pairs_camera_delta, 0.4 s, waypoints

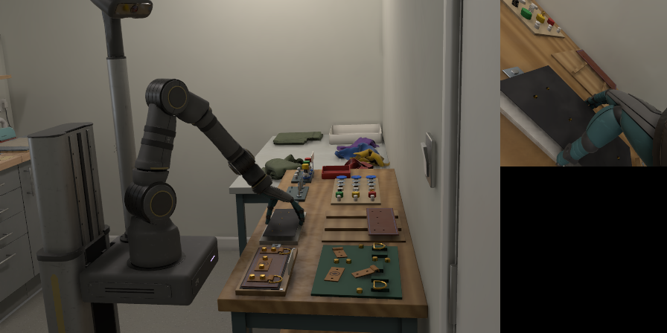R 100 159 1667, 10 96 25, 98 -5 -19, 81, tips 13 -10 103, 18 90 104, 3 88 105. Base. Camera 546, -6 -97 -22

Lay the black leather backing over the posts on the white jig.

position x=+0 y=+2 z=+1 rotation rx=-0.2 ry=+0.0 rz=+0.3 thumb thumb_x=+0 thumb_y=-1 thumb_z=+0 index index_x=+0 index_y=+1 index_z=+0 middle middle_x=+0 middle_y=+1 middle_z=+0 | base forward=+0 left=+0 turn_left=+0.0
